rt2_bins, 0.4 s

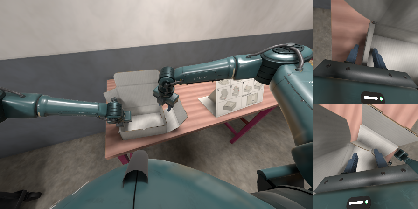R 489 -109 125, 22 -6 -97, -71 -69 -12, 48. L 494 131 27, 42 6 -91, 3 -100 -5, 41. Base. Head -8 45. Camera 109 -12 530, 70 -10 -71, -14 -99 0

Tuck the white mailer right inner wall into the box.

0 135 115 136 100 100 252 154 128 129 128 127 127 128 173 128 128 128 128 128
